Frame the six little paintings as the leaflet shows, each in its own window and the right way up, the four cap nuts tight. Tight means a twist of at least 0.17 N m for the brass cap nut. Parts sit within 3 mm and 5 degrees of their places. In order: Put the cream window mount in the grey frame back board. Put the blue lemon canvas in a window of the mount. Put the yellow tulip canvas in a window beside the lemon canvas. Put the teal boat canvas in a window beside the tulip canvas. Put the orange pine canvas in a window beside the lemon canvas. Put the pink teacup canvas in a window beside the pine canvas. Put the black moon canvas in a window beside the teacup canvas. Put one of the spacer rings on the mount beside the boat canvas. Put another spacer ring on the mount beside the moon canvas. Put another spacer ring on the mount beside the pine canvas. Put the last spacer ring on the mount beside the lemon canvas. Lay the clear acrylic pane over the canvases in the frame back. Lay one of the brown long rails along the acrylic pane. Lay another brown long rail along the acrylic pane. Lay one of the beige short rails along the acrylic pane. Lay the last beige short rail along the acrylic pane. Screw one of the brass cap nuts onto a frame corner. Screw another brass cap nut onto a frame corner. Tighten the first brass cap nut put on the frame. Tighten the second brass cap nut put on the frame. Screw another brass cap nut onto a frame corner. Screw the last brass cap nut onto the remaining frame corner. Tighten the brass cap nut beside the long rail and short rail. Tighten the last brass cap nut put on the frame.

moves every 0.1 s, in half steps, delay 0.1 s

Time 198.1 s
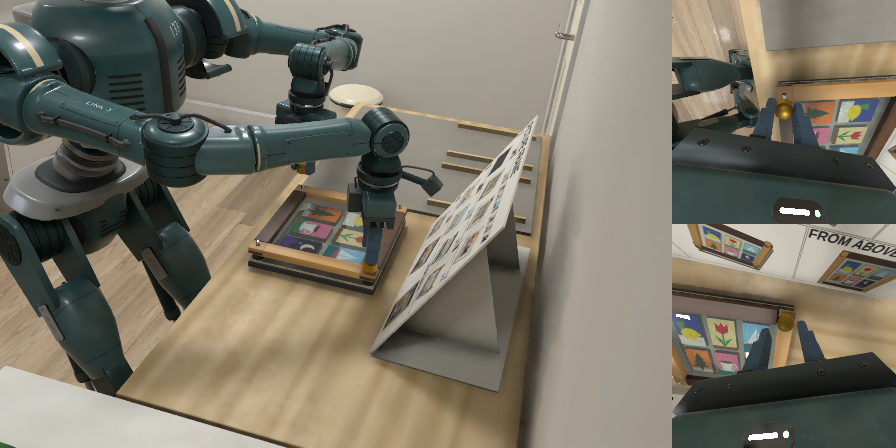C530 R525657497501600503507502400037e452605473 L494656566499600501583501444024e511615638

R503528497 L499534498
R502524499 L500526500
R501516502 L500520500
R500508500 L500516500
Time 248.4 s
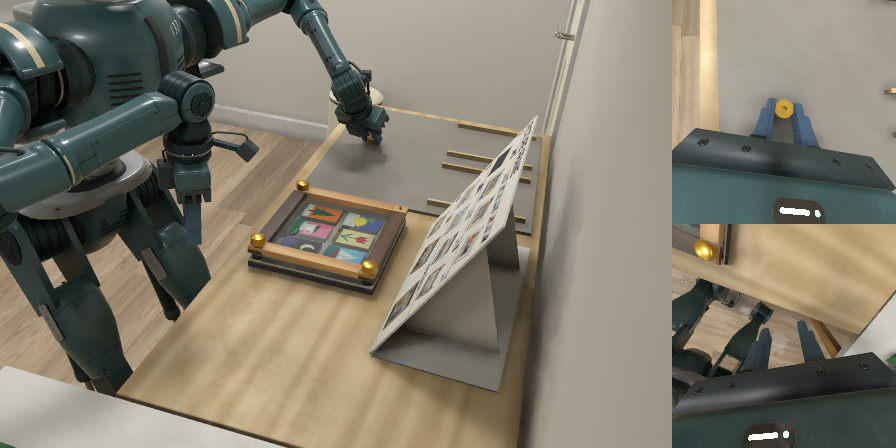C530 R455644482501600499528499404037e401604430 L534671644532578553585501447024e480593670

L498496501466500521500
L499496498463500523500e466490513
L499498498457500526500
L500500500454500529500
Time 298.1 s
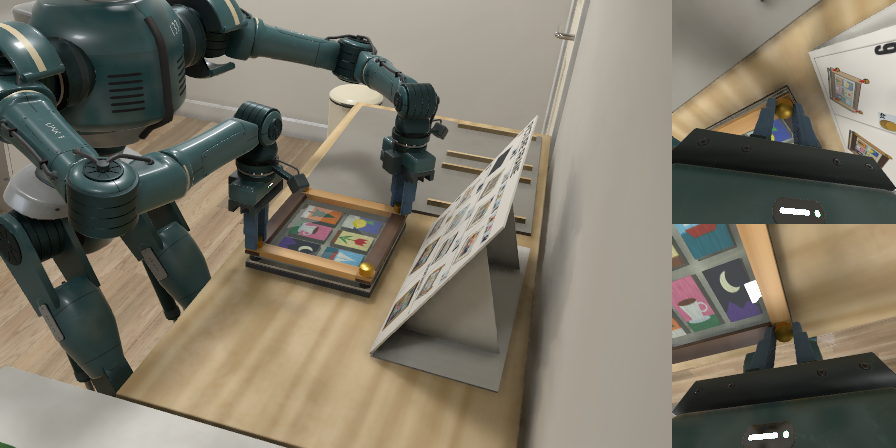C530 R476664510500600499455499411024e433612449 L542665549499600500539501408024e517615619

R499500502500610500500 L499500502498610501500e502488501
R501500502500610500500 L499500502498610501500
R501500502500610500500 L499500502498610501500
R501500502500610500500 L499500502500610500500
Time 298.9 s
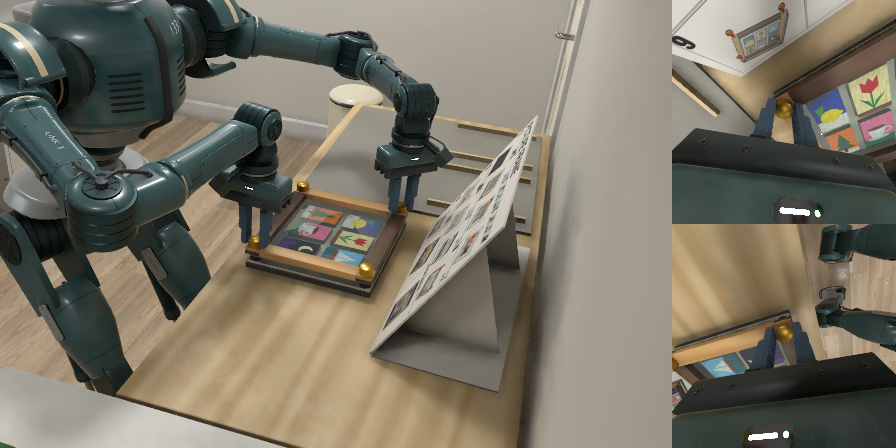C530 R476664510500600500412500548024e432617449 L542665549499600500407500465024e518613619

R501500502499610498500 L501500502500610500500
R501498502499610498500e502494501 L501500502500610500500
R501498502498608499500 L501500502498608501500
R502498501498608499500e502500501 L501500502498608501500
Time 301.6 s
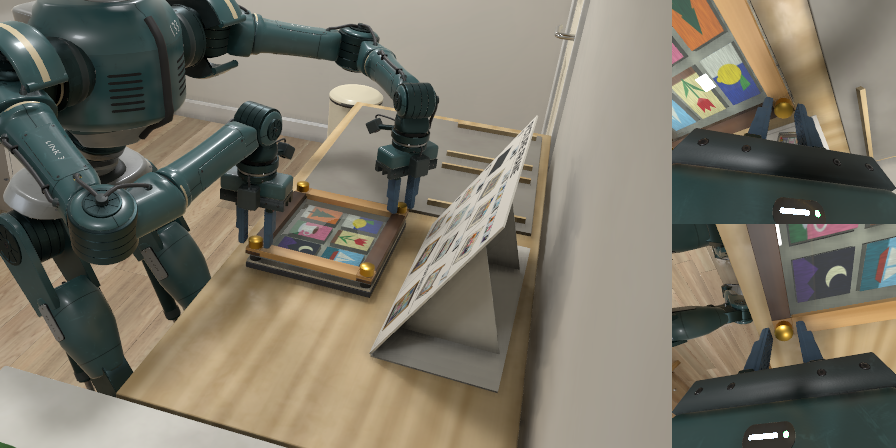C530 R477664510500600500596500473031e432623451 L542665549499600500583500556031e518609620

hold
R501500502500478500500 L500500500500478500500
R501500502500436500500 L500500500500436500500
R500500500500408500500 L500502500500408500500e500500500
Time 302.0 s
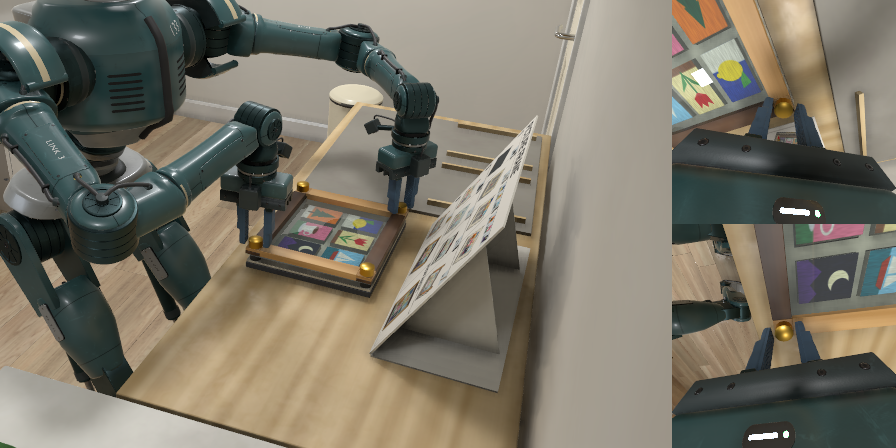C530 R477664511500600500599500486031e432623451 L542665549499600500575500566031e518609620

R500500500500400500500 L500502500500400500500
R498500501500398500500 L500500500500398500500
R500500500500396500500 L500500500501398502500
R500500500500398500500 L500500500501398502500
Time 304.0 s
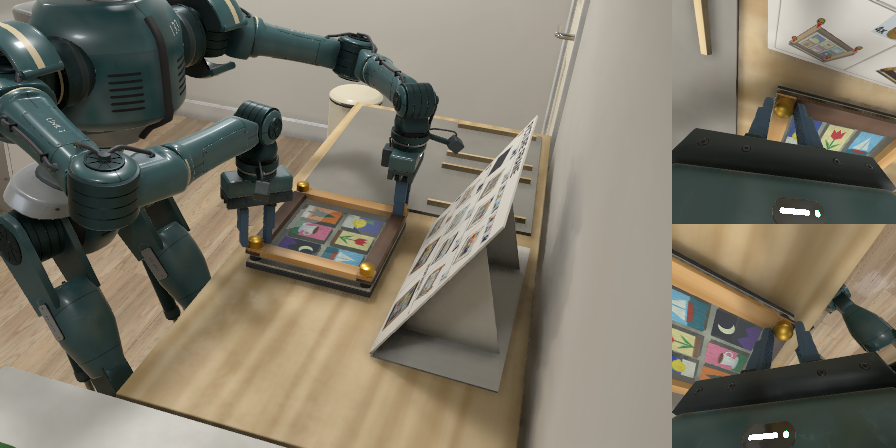C530 R476664511500600499413499451031e434609449 L542665549499600500480500402031e517614620

R500500500500462500500 L500500500500462500500
R500500500500490500500 L500500500500490500500
hold
R500500500501500502469 L500500500500500500469
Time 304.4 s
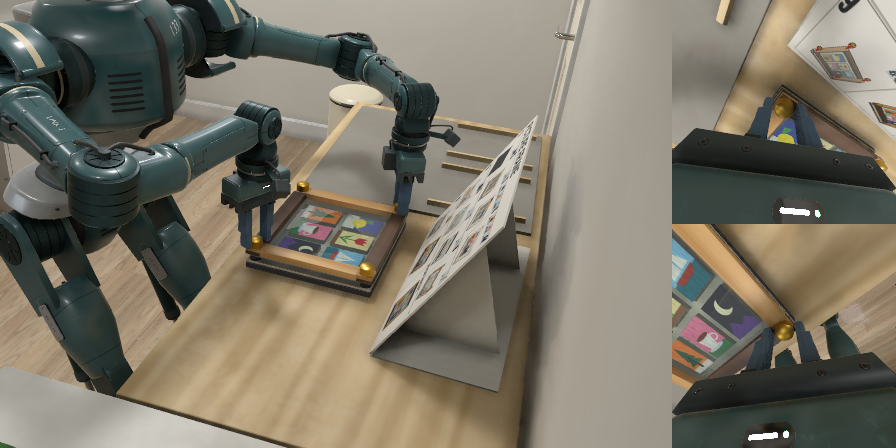C530 R476664511500600499429499430031e434608449 L542665549499600500507500400031e517614620

hold
hold
hold
R501500502501524498500 L500500500500524500500
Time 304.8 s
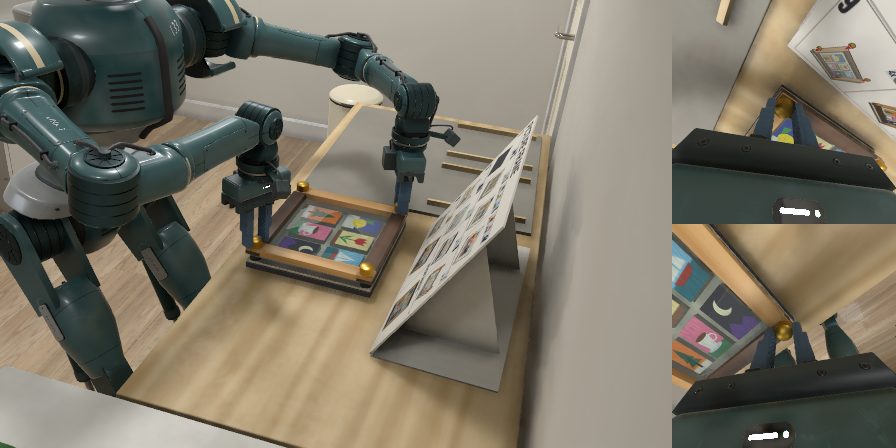C530 R476664510499600499429499430024e434608449 L542665549499600500507500400024e517614620

R501500502499564498500 L500500500500564500500
R501500502500592500500 L500500500500592500500
R501500502500602500500 L500500500500602500500
R501500502499602498500 L500500500500602500500
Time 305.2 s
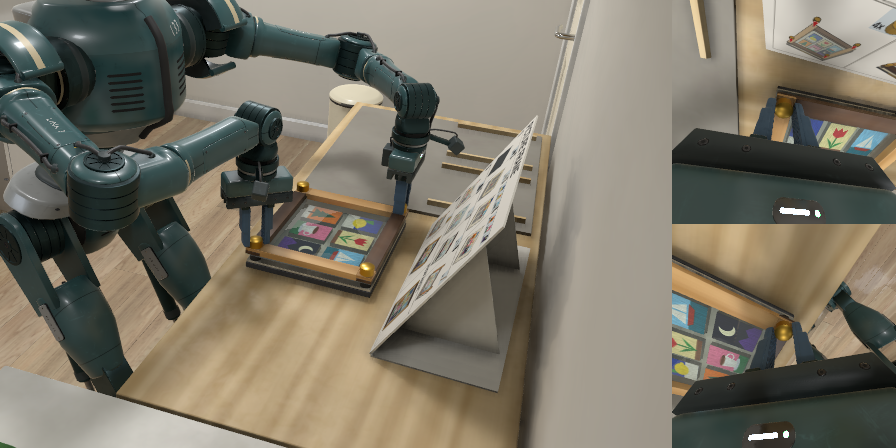C530 R476664510499600499404499472024e434609449 L542665549499600500459500409024e518614619

R500500500499604498500 L500500500500602500500
R500500500499604498500 L500500500498602501500e501490504
R500500500499604498500 L500500500498604501500
R500500500499602498500 L501500502498602501500
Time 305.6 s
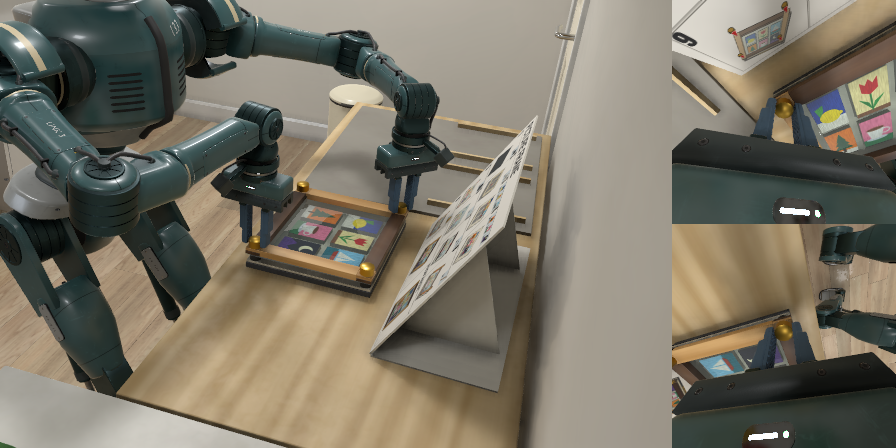C530 R477664511499600499411500546024e434611449 L542665549499600500407499462024e518613619

R498500501499602498500 L501500502500602500500
R498500501500604500500 L500500500500602500500
R498500501500604500500 L500500500500604500500e501490502
R498500501500604500500 L500500500500604500500
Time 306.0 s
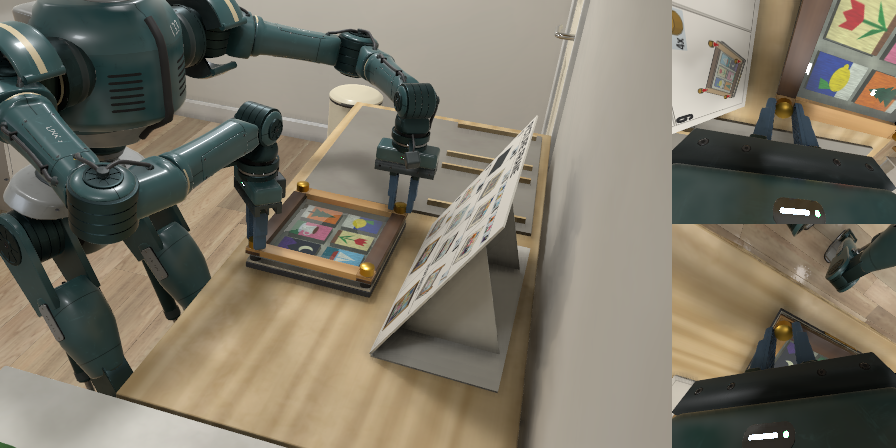C530 R477664510500600500467500594024e433614449 L542665549499600501407499536024e518612620

R498500501498604501500 L500500500498604501500
R498500501498604501500 L500500500498604501500
R499500502500604500500 L500500500498602499500
R500500500500604500500 L500500500499602498500
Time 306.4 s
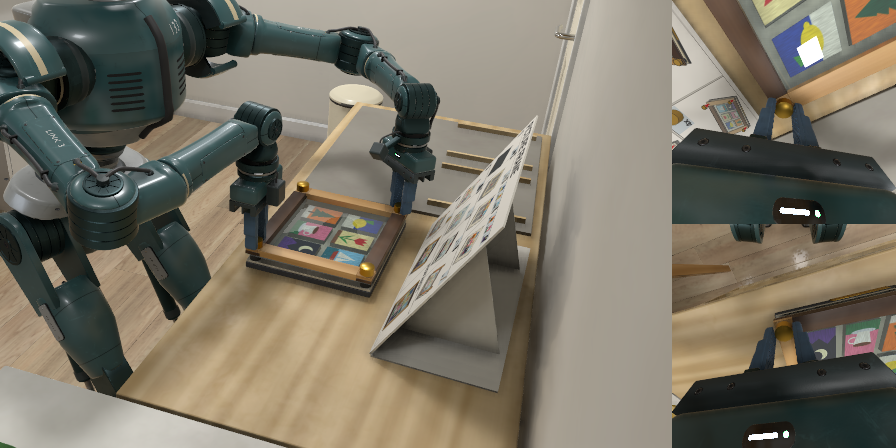C530 R476664510500600499541501591025e433616450 L542665549499600501458499591024e518611620

R500500500500604500500 L500500500498604499500e502492499
R500500500500606500500 L500500500498606501500
R500500500500604500500e498508501 L500500500500606500500
R500500500498604501500 L500500500500606500500
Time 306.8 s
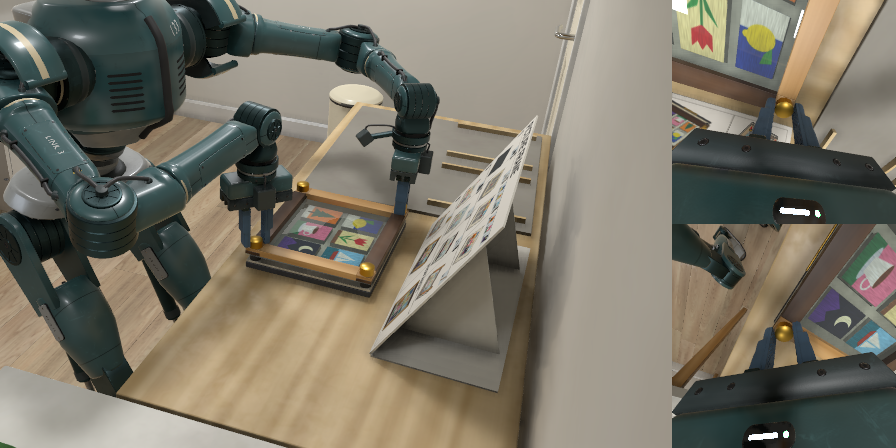C530 R476664511500600500592500538025e432620450 L542665549499600501531500595025e518610620

R499500498498606501500 L498500501498604501500
R500500500500582500500 L499500502500582500500
R500500500500542500500 L501500502500542500500
hold
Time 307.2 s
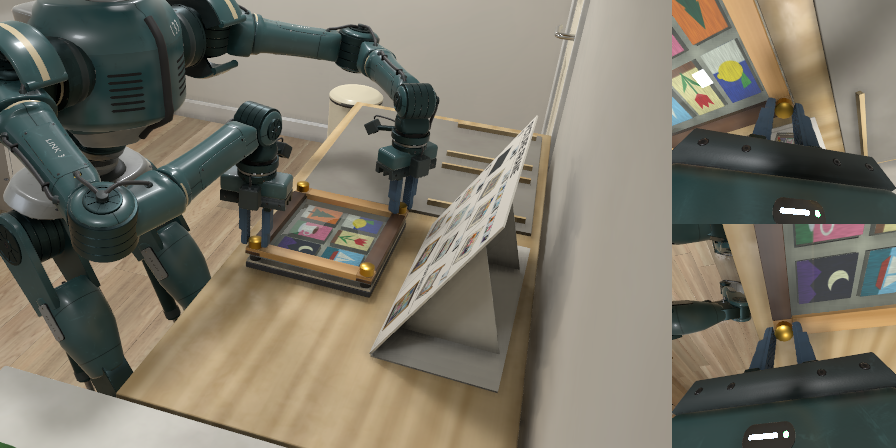C530 R477664511500600500597500476024e432622451 L542665549499600501582500558025e518609620

hold
R500500500500502500515 L500500500500502500514
R500500500500502500512 L500500500500502500512
hold
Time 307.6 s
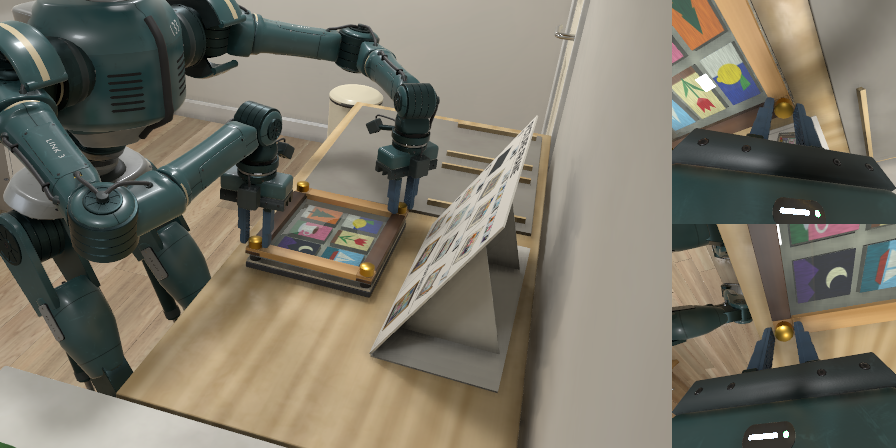C530 R477664511500600499597500474033e432622451 L542665549499600501583500556033e518609620

hold
hold
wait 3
R504472499500498500500e508478498 L496472501500498500500
R513448494500494500500e515448496 L487448506500494500500
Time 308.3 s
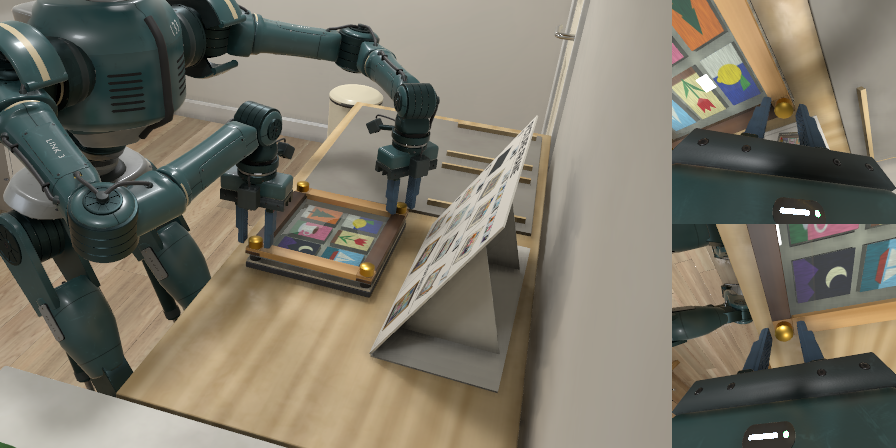C530 R476664511500600500596500474036e432622451 L542664549499600501583501556036e518609620

R544452486500480500500e521446503 L457450516499480498500
R574472476501466502503 L426470526500464500503e489482544
R595488468501458502500 L407488531500456500500
R603496466500454500500 L397496534500450500500
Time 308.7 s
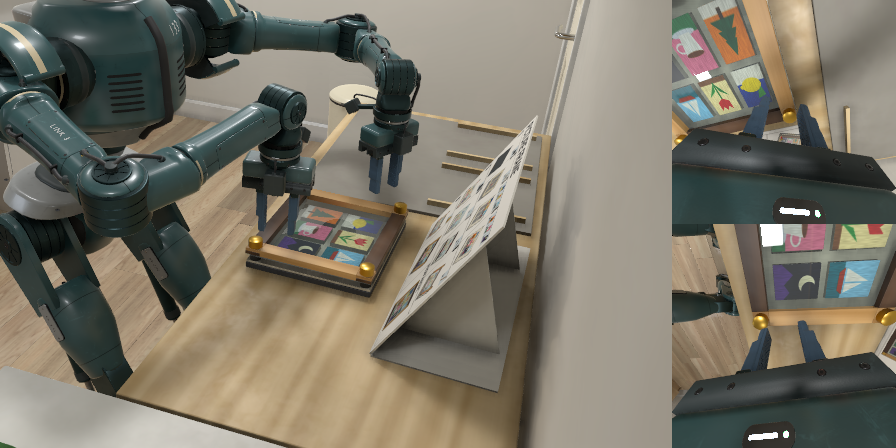C530 R488655507499600499600501491039e436613452 L531655553500600500571500570039e517606625

R605502466500454500500 L391500533501448502500
R607502465500454500500 L391502535501450502500
R601504467500454500500 L397502534501452502500
R596504470501456498500 L403502532501454502500
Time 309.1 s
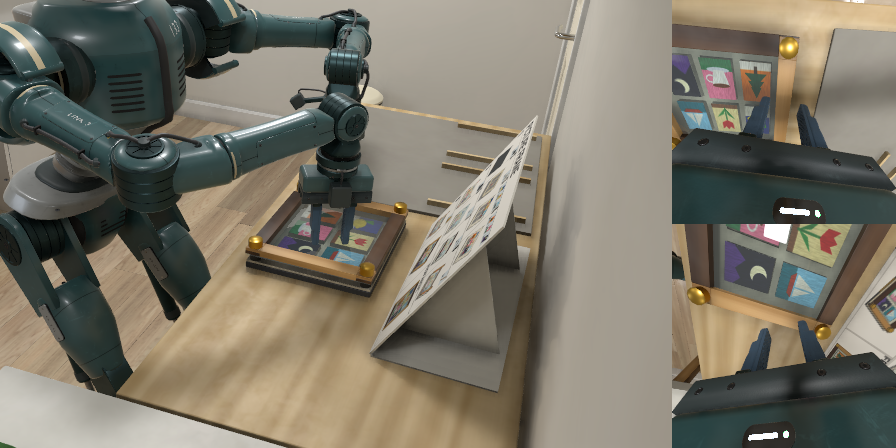C530 R511654499498600499597502525039e445608461 L508655561501600500541500591039e514606634

R569514479501468498500 L428514524501466502500
R542526487499482498500 L458524513501480502500
R519522493 L481520505
R506510498
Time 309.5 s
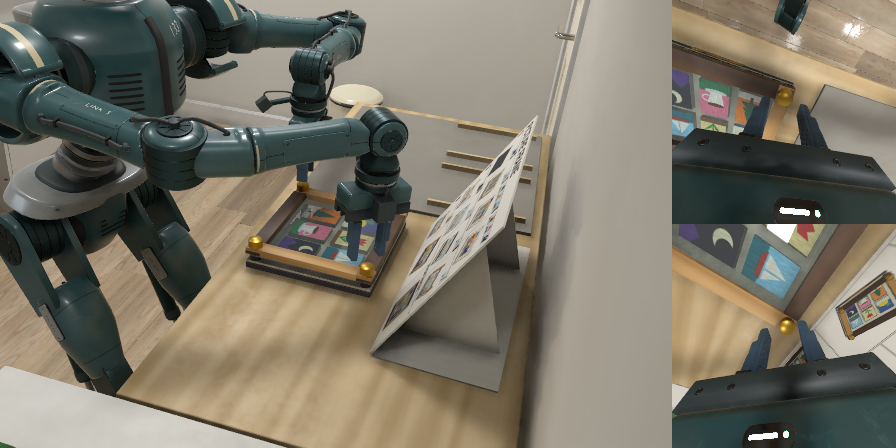C530 R524657495499600499590501544039e452606473 L495658565500600500521500598039e512607637

L499500498500498500500
L500500500
hold
L500500500
R500500500500498500500
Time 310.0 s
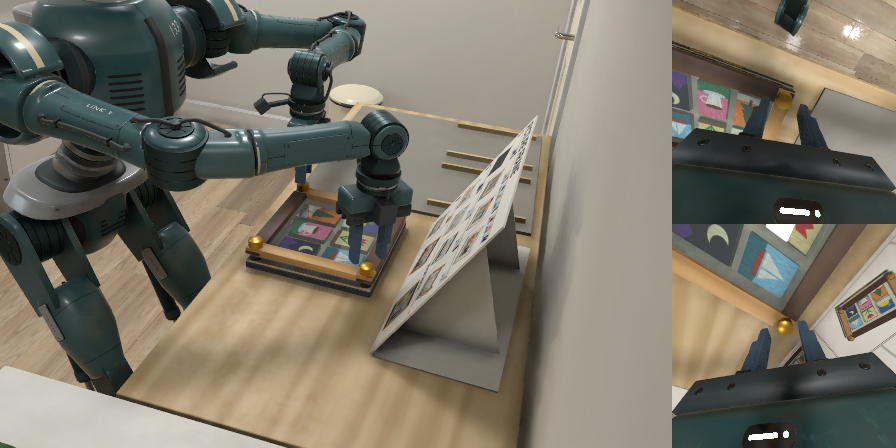C530 R524658495499600499590501544039e452606473 L494659565500600500520500598039e512607638

hold
hold
R501512498 L500512500
R503522495 L500524500
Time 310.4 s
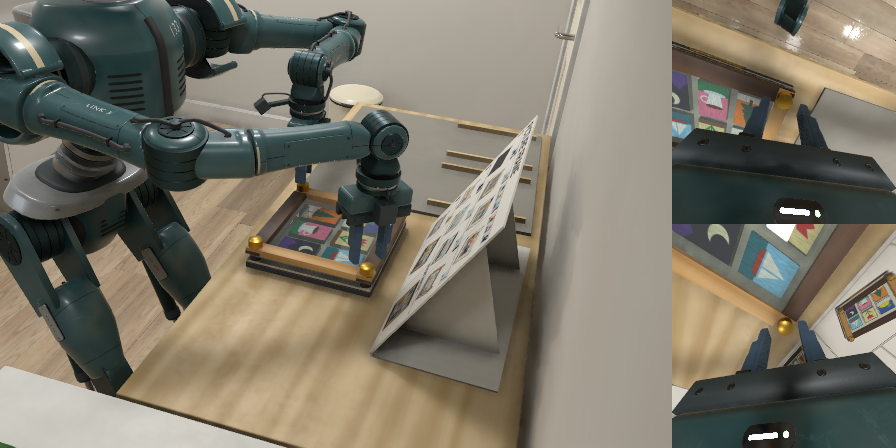C530 R524658495499600499589501545039e452606473 L494659565500600500520500598039e512607637

R503526497 L500528500
R502524499 L500524500
R500518500 L500516500
R498508501 L500508500
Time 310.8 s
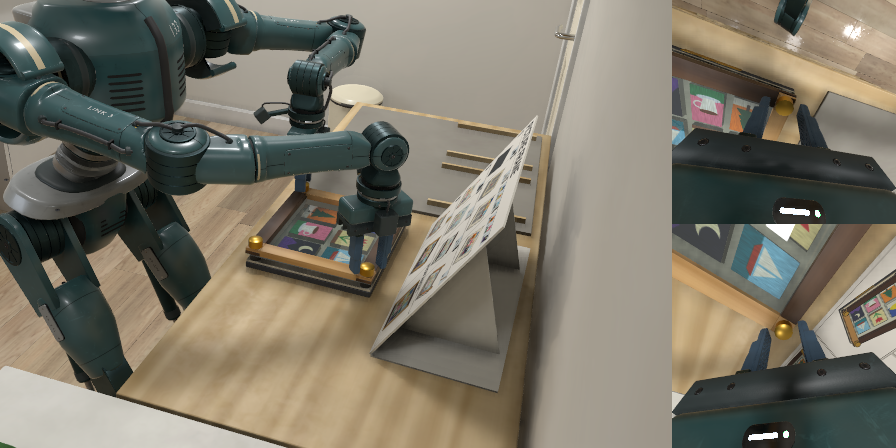C530 R525663494499600499590501545039e452609474 L494664565500600500520500598039e512610638

R500502500 L500504500
hold
hold
R498500501500500500461 L500498500500500500461
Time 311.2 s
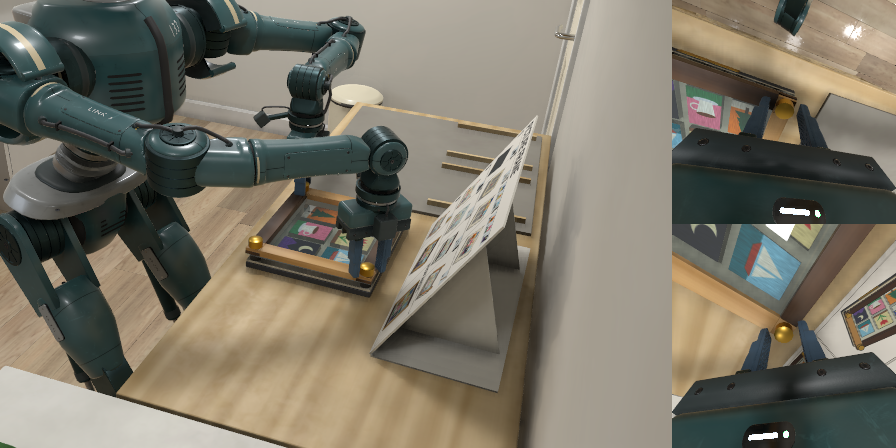C530 R525664494500600499589501545039e452609474 L494665565500600500520500598039e511610638

hold
hold
hold
hold
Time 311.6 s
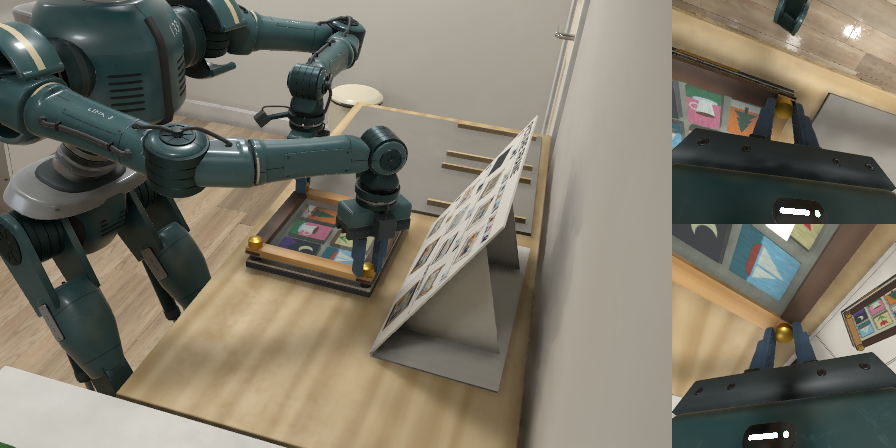C530 R525664494500600499589501545024e452609474 L494665565500600500520500598024e511610638

hold
R500500500500506500500 L500500500500506500500
R500500500500538500500 L500500500500538500500e501494502
R500500500498572501500 L499500498500570500500
R499500498498586501500 L499500498500586500500
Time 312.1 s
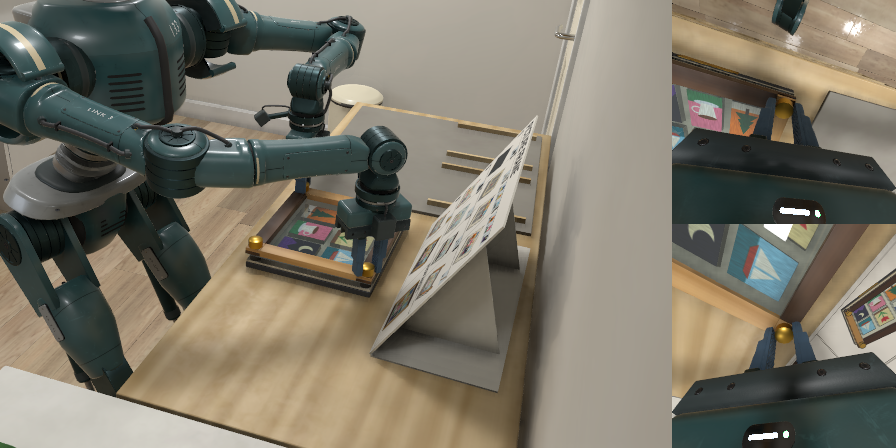C530 R525664494500600499594500535024e452609474 L494665565500600500530500595024e511609638

R499500498499588502500 L499500498500590500500
R499500498499592502500 L500500500500592500500
R500500500498592501500 L500500500500590500500
R500500500498590501500 L500500500500590500500e501490504
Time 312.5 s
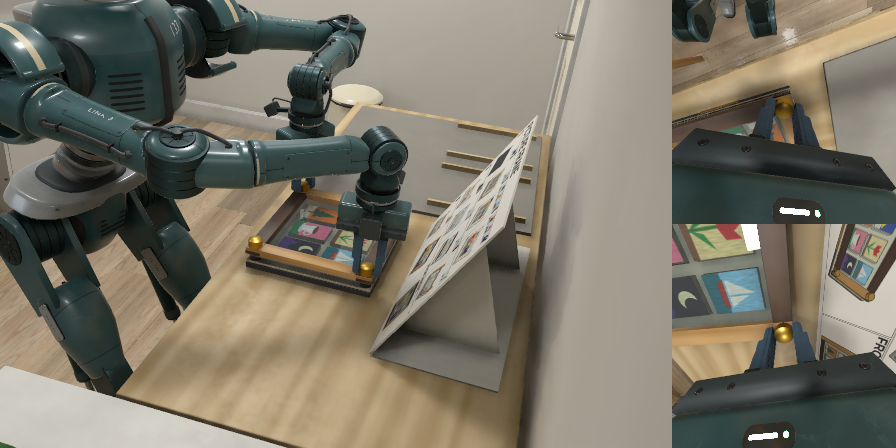C530 R525664494500600499596500472025e452610474 L495665565500600501581500559025e512609638

R500500500499584502500 L500500500500584500500
R500500500499554502500 L500500500500554500500
L500500500500522500500
hold
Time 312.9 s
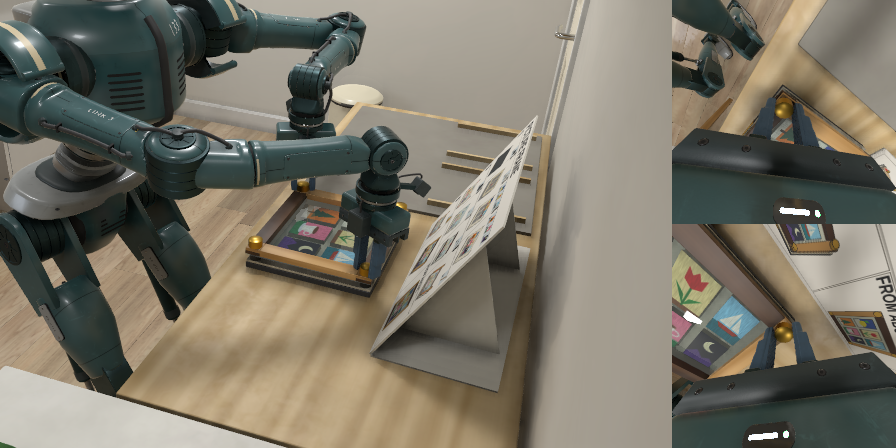C530 R525664494499600499568500426024e452610475 L494665565500600500600500509025e512608638

hold
R500500500500502500515
R500500500500502500507
hold
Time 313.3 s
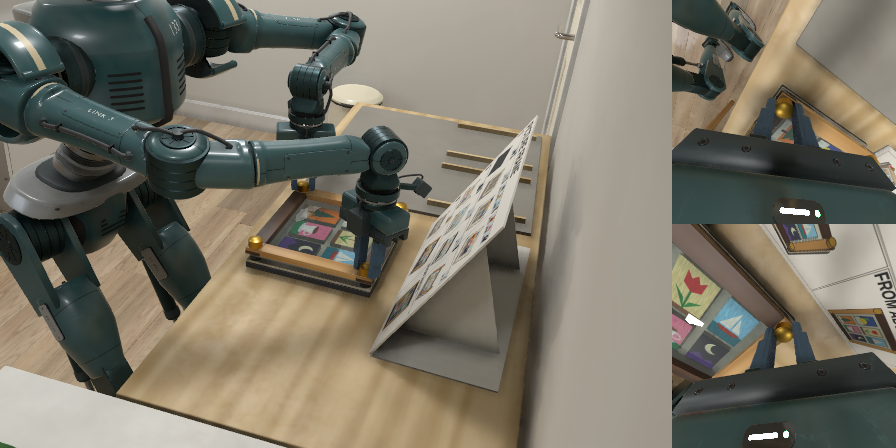C530 R525664494499600499567500426024e452610475 L495665565500600500600500507024e512608638

hold
R500500500500494500500
R500500500502460499500
R500500500502424499500
